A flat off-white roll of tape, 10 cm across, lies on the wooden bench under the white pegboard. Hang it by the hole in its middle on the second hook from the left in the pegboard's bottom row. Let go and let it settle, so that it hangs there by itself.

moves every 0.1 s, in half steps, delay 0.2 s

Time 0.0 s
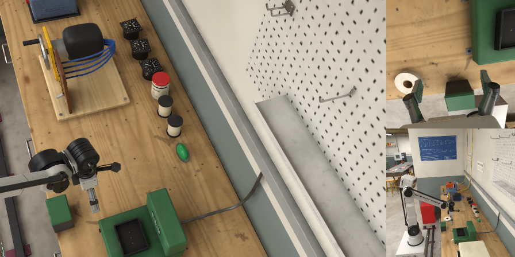C556 R450845413500600500538500408126e360728346

hold
R494500507
R486500517
R471500537
R456500558
R442500577
R430502593
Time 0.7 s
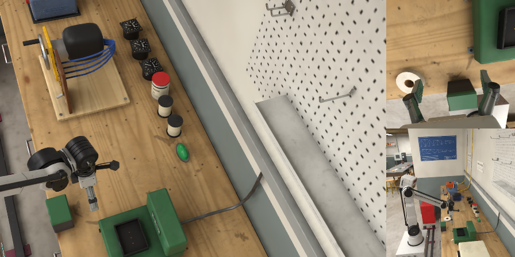C556 R448845415500600500538500408126e360728346

R425504600
R421508606
R422518604
R423530600
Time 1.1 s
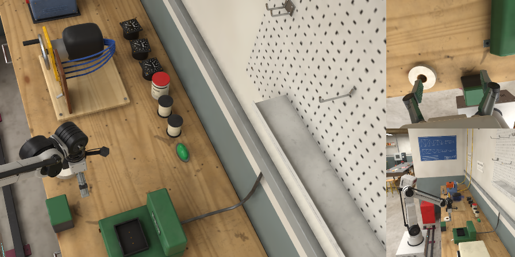C556 R439845428500600500538499408126e361728348

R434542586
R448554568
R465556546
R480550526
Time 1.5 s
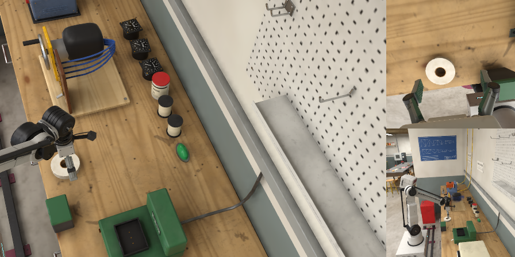C556 R425850446501600499538499408126e365729356

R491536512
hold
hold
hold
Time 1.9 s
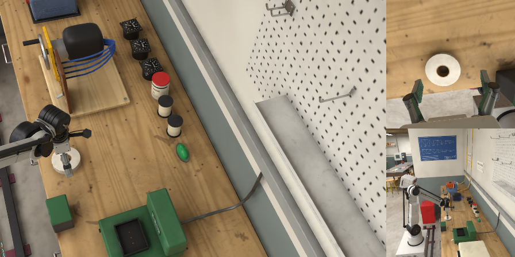C556 R422857450500600500538500408126e368730361

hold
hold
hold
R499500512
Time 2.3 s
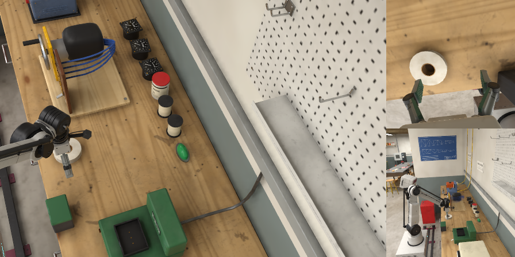C556 R422858450500600500538500408126e368730361

R498500528
R497500551
R496504565
R496520565
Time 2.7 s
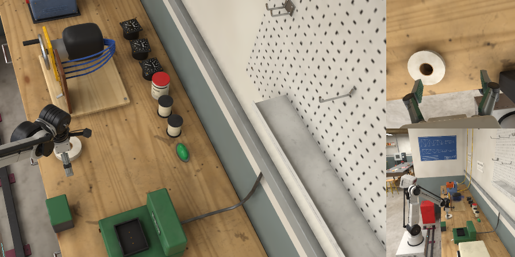C556 R422858453500600500538500408126e368730362

R497538553
R497552532
R499554516
R499546506
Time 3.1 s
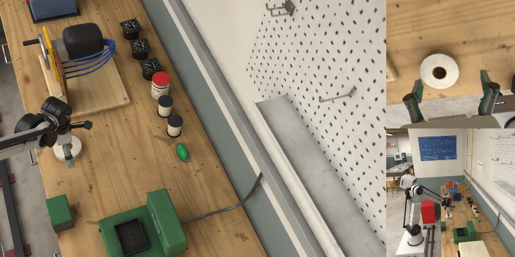C556 R421863462500600500538500408126e373732372

R500536502
hold
hold
hold
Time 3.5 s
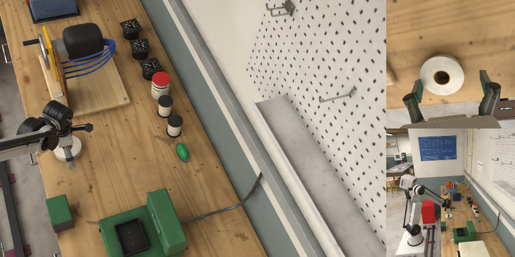C556 R421866464499600503538503408126e374733375

hold
hold
hold
hold
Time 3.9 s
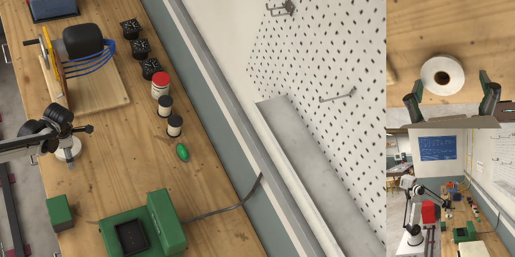C556 R421867464498600506538506408126e374733374

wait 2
R502498498
R502476500
R502456511
R500444520
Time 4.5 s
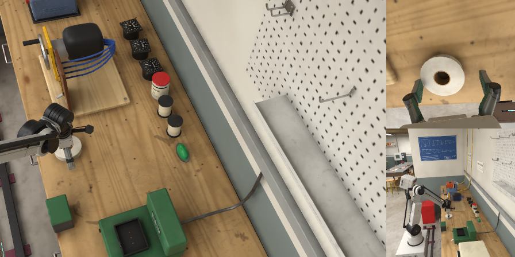C556 R421867464498600506538506408126e374733374

R500470527
R499510531
R501542523
R501552515
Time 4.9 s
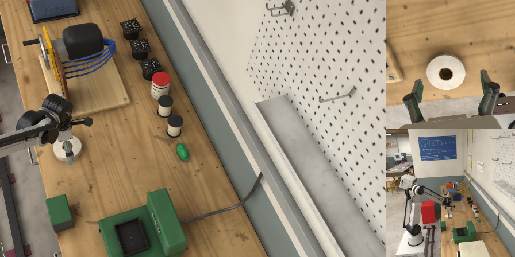C556 R421860467500600500538500408126e373733374

R501546504
R500534502
R500522500
hold
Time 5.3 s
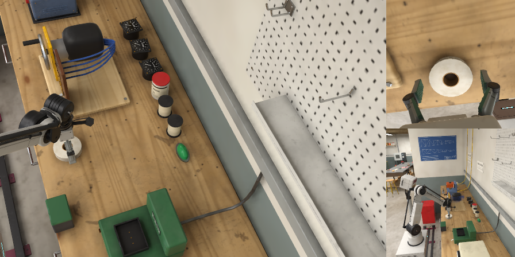C556 R421868469500600500538500408126e376735380

hold
hold
hold
R500500500500500500460
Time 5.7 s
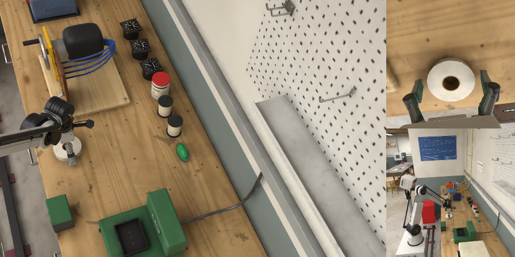C556 R421870469500600500538500408126e376736381

R500500500500500500460
R500500500500500500460
R500500500500500500460
R500500500500500500460
R500500500500500500490
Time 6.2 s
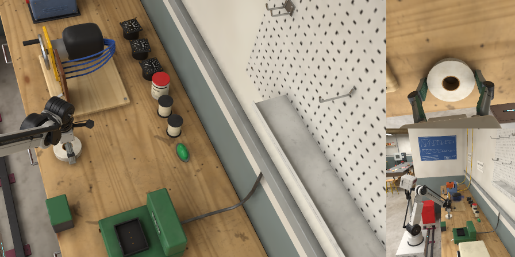C556 R421870469500600500538500408103e376736381

R500500500500500500490
R500500500500500500490
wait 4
R500496500
R500488500e500488500
R500474500e500474500
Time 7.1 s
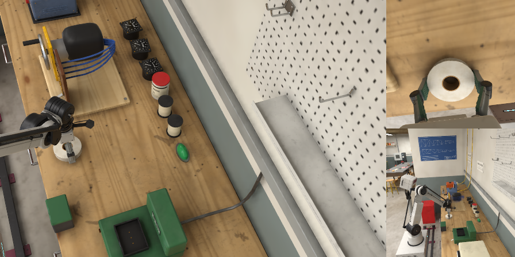C556 R421870469500600500538500408102e376736381

R500458500e500458500
R500444500e498448498
R500434500e495442493
R500434500e497442495
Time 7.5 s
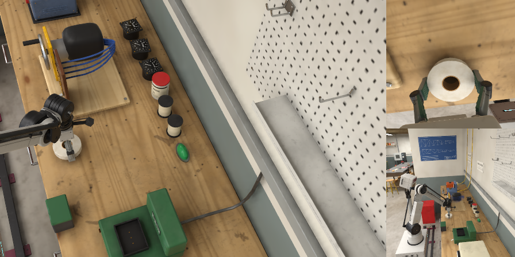C556 R421865469500600500538500408102e376733381

R500438500e499442496
R500442500e500442500
R500444500e500442500
R500442500e500442500
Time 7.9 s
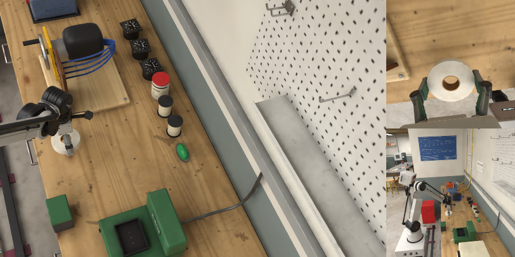C556 R421855469500600500538500408102e375724380

R500442500e500442500
R500444500e500442500
R500442500e500442500
R500442500e500442500
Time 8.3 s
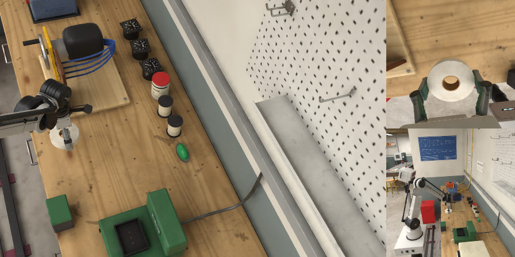C556 R421846469500600500538500408102e375714380

R500442500e500442500
R500442500e500442500
R500446500e502444502
R500456500e503446507
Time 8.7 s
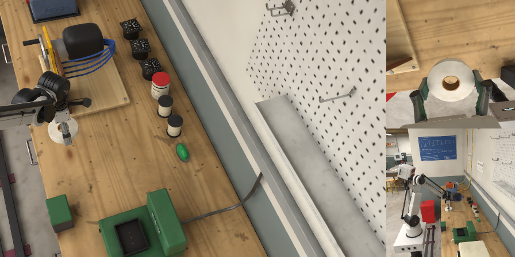C556 R421836469500600500538500408102e376703380

R500470500e505460507
R500484500
hold
hold
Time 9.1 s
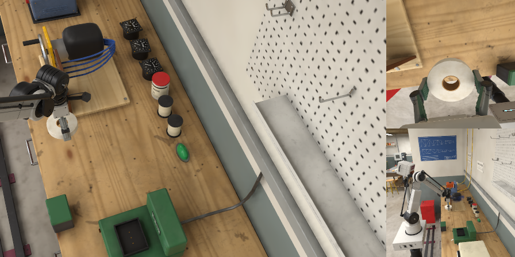C556 R421830469500600500538500408102e376696381

hold
R500480498
R503460497
R510428492501500496500
R520402484504500491500
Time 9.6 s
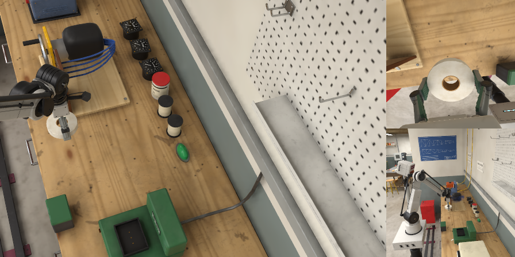C556 R421829469500600500538500408102e376696381

R532380476505500487500
R542370466508500483500
R552366460509500479500
R559366456509500477500
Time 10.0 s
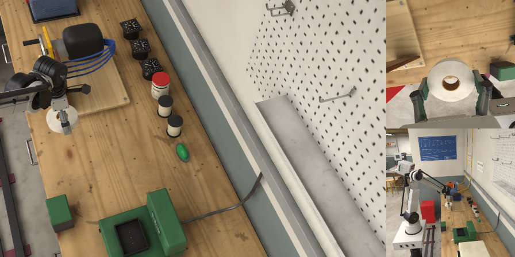C556 R425813467504600502538500408102e370691367

R564368453510500474500
R568370452512500474500
R571372448512500472500
R573374447513500470500
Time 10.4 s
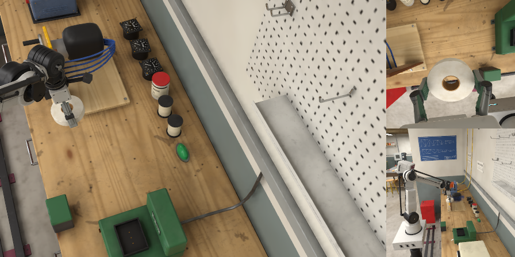C556 R434792460516599507539500408102e362688352

R576376445513500468500
R578378443514502466500
R580380442514500466500
R582380442514500464500
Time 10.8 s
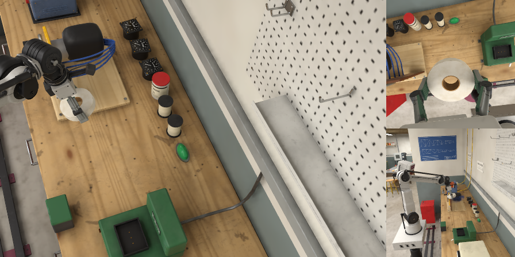C556 R445773452530594513539501408102e354688339

R585380441514500464500
R585382441514500464500
R585382441514502462500
R587384441514502462500
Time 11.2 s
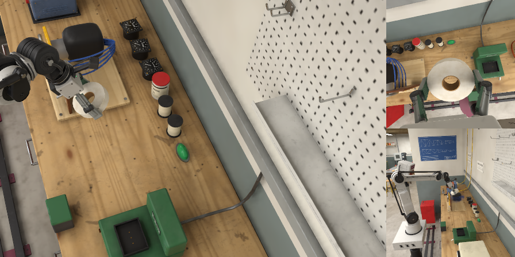C556 R458754442547586520539501408102e346689331

R587384439514502462500
R589384440514500462500
R589384440514500462500
R589386440514500462500
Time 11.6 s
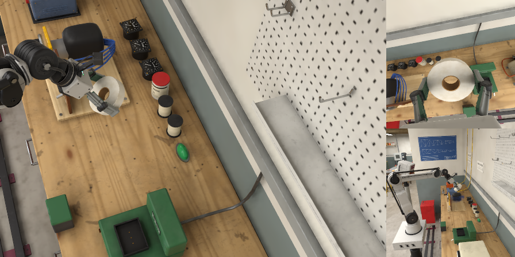C556 R471736433562574526538501408102e340690328

R589386438514500462500
R591388438514500464500
R591388438514502464500
R593388439514502464500
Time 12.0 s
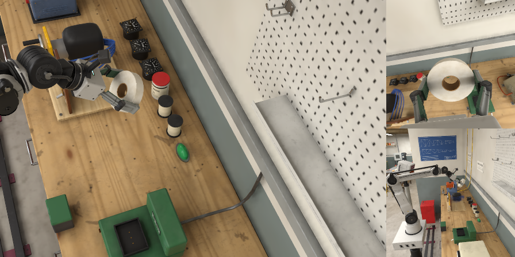C556 R485718423574559532539500408102e336691328

R594390437514502466500
R594390437514502466500
R596392437513500468500
R596392437513500470500
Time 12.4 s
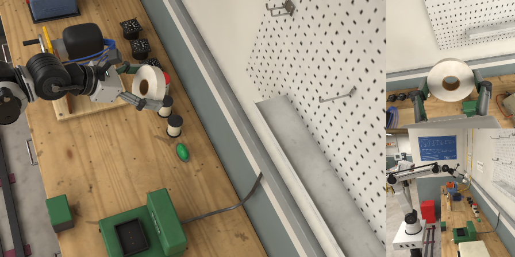C556 R499700414584542535539500408102e336690333

R598392436510502472500
R598394436510502472500
R596398437510502474500
R593402439510502475500
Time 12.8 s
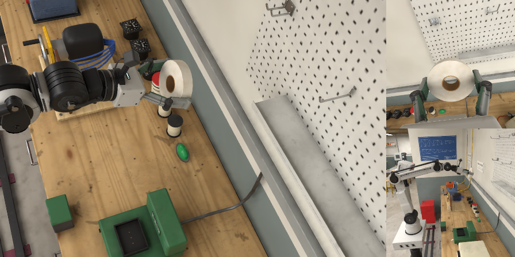C556 R513685406588529538539500408102e340689337

R595402441509502479500
R597402441508502481500
R601402442
R603404443504500491500
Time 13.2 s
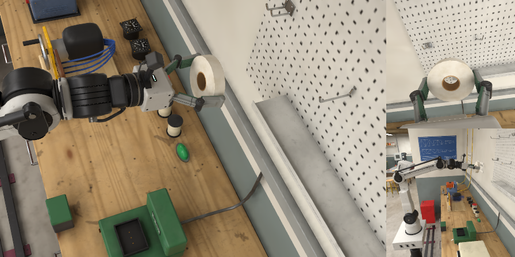C556 R529668395591514538538500408102e354688343

R597412450
R590422456
R571438466
R552454477
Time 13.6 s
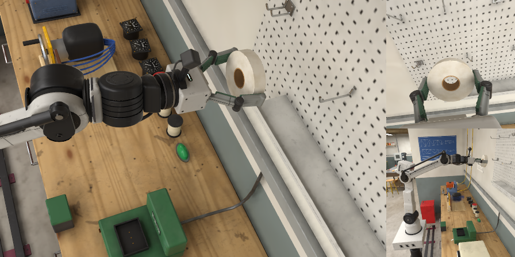C556 R545653386592510538538500408102e372689346

R532472485
R516486493
hold
hold
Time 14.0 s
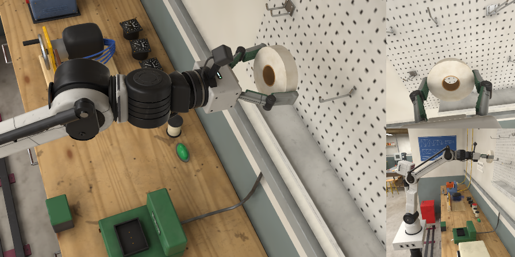C556 R553646382592509538538500408102e382690346

hold
R509506496
R521514490
R537528481
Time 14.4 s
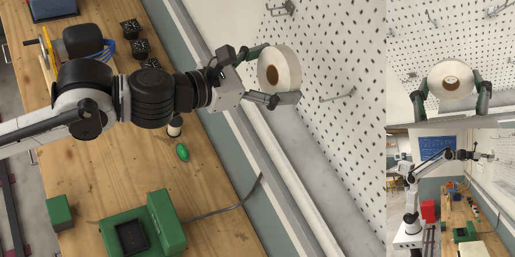C556 R554645382592509538538500408102e383691346

R551540474
R557546472
R559546476
R558542486
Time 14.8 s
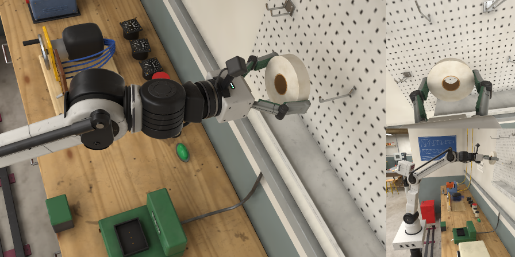C556 R561651378592508538538500408102e387692346

R556534496
R553524503
R547516508
R544510514
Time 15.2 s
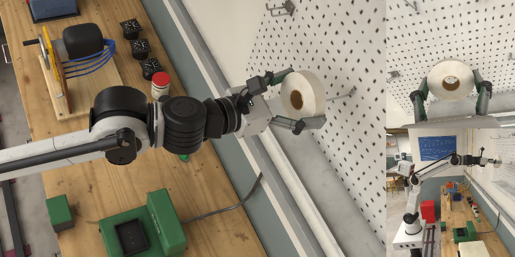C556 R570656377592509538538500408102e394694346

R540508515
R539506517
R539508517
R537508516
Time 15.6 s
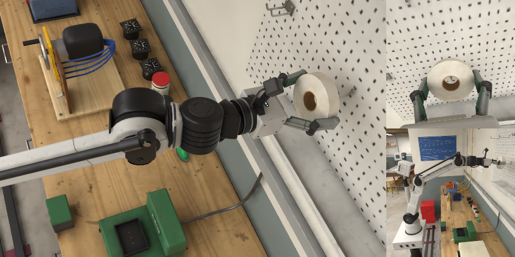C556 R576658379592509538538500408102e400696347

R535514516
R534520514
R528526512
R521526509
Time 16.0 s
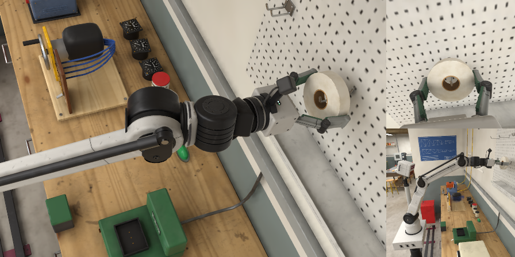C556 R582660381592509538538500408102e407699348

R513524505
R508518502
R504510501
hold
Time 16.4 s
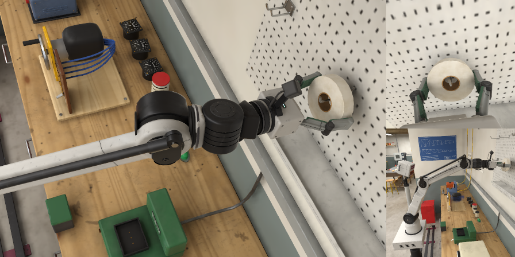C556 R585664383592508538538500408102e410701348

hold
hold
R500500500500500500524
hold
hold
